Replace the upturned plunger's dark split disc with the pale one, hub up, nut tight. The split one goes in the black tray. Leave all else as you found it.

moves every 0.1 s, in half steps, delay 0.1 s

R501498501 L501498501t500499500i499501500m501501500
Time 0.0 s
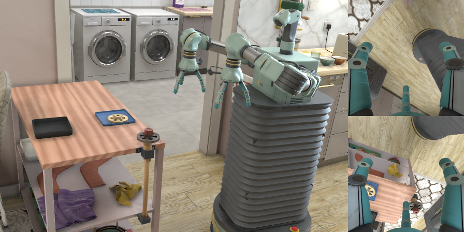C522 R525644703500600500531500405142t500418647i571541647m429541647e531597772 L565633634500600500469500595142t500582647i571459647m429459647e609591582

R500494506500506500500 L501498501500504500500t500491500i492505500m508505500
R497488508500514500500 L501498501500512500500t500488500i490506500m510506500
R488478519500532500500 L503498503500528500500t500489500i490505500m510505500
R479464530500552500500 L503496503499546501500t500492500i491505500m509505500
R468450545499576501500 L503496503499566501500t500494500i490505500m510505500
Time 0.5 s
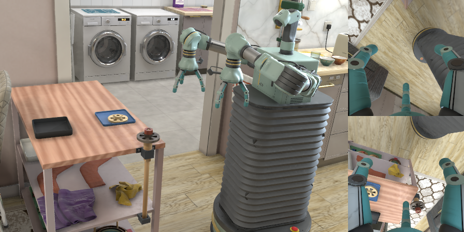C522 R524642704500600500525500403142t500418647i571541647m429541647e531597772 L565633634500600500474500597126t500571647i561465647m439465647e609591582

R461438555499596501500 L501496501500580500500t500495500i490506500m510506500
R458434557500602500500 L501498501500590500500t500495500i491506500m509506500
R459436556500598500500 L503498500500594500500t500493500i490506500m510506500
R467448547500582500500 L503498500500592500500t500492500i490506500m510506500
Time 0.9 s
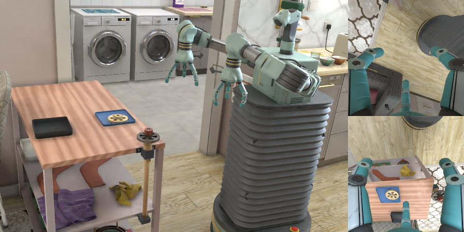C522 R518633712500600500474500403142t500418647i571541647m429541647e533592779 L565633634500600500518500598102t500563647i549472647m451472647e611588583

R476460533500560500500 L503498500500586500500t500492500i490506500m510506500
R486474521500538500500 L501496501500572500500t500492500i490506500m510506500
L501498501500552500500t500492500i490506500m510506500
L501498501500534500500t500491500i490505500m510505500
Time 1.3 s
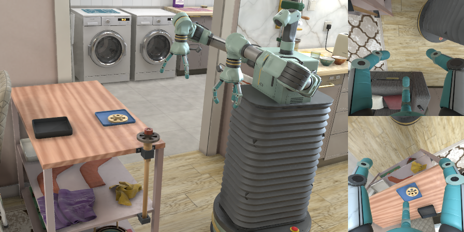C522 R514628717500600500446500416142t500418647i571541647m429541647e534590781 L565633634500600500555500583080t500554647i539478647m461478647e611587583

Lt500490500i495503500m505503500
R501498501 Lt500488500i496502500m504502500
Lt500488500
Lt500491498i487508496m513508496
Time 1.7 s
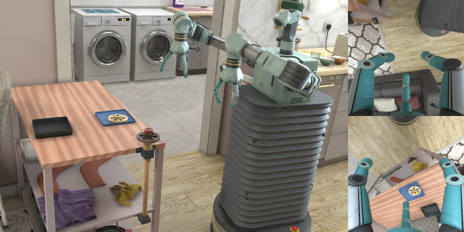C522 R513627717500600500443500418142t500418647i571541647m429541647e534590781 L565633634500600500567500574060t500542647i531482647m469482647e612586583

Lt500496500i499500500m501500500
Lt500499500
hold
hold
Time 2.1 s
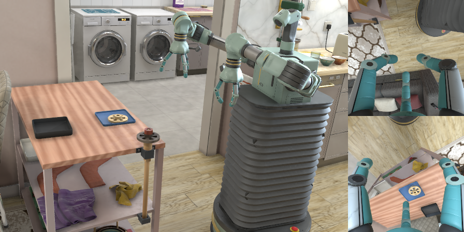C522 R513627717500600500443500418142t500418647i571541647m429541647e534590781 L565633634500600500567500574048t500534647i526485646m474485646e612586583

R504496502 L504496502
R506496503 Lm499500500
L504494502
hold
hold
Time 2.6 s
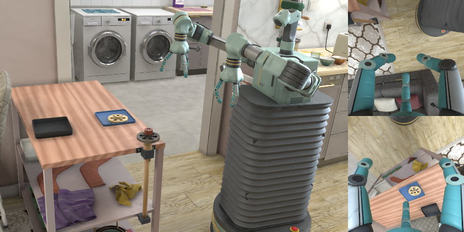C522 R514627717500600500443500418142t500418647i571541647m429541647e534590781 L566633634500600500567500574052t500534647i529483647m471483647e612586583

hold
hold
B502498503
B508493512
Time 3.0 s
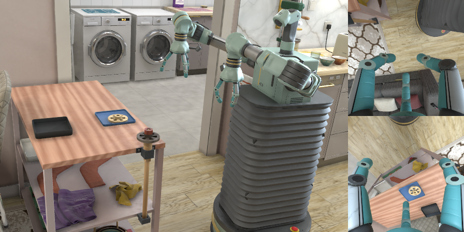C522 R514627718500600500443500418142t500418647i571541647m429541647e534590781 L566633634500600500567500574052t500534647i529483647m471483647e612586583

B517486525
L496500504 B526479538
B534473548
B541468558
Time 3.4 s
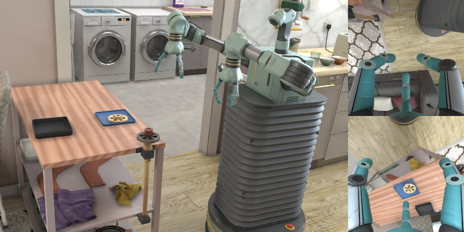C522 R505627710500600500450500413142t500418647i571541647m429541647e523590777 L563633631500600500561500580052t500534647i529483647m471483647e612586584

B547465566
R503496500 B551462573
B554460577
B556458580
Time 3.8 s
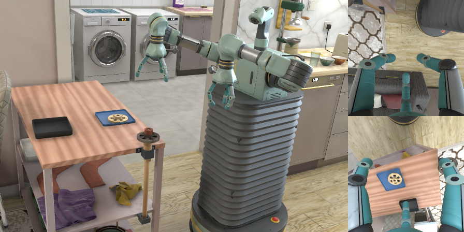C522 R484627690500600500468500405142t500418647i571541647m429541647e490590760 L556633624500600500544500590052t500534647i529483647m471483647e614586587

B556458579
B554460577
B551462573
B547465567
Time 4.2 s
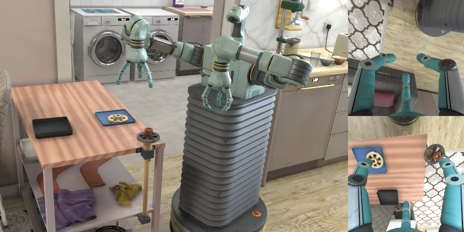C522 R465627662501600500490500400142t500418647i571541647m429541647e456590731 L551633614500600500522500598052t500534647i529483647m471483647e616586591

B541468559
B534473550
B526479539
B518486526
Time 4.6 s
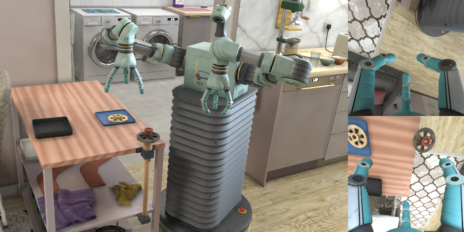C522 R456627639500600500507500400142t500418647i571541647m429541647e435590704 L549633606500600500506500600052t500534647i529483647m471483647e618586595

B509492513
hold
hold
hold
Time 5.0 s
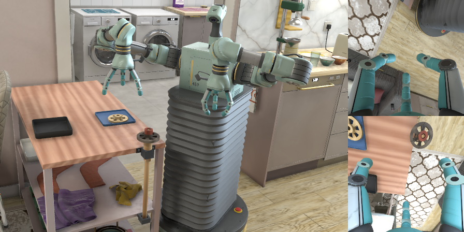C522 R455627634500600500510500401142t500418647i571541647m429541647e429590696 L549633605500600500502500600052t500534647i529483647m471483647e618586596

hold
hold
hold
hold
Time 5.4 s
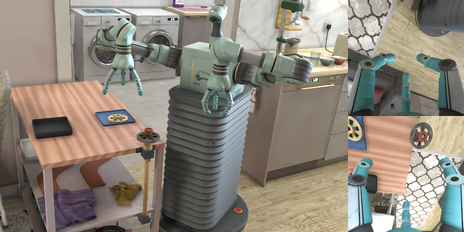C522 R455627634500600500510500401142t500418647i571541647m429541647e430590696 L549633605500600500502500600052t500534647i529483647m471483647e617586596

hold
R499500511500494500500t500505500i496498500m504498500 L491500508500506500500
R495506521500486500500t500512500i490494500m510494500 L477506513500514500500
R487518539500470500500i490494500m510494500 L449514524500528500500
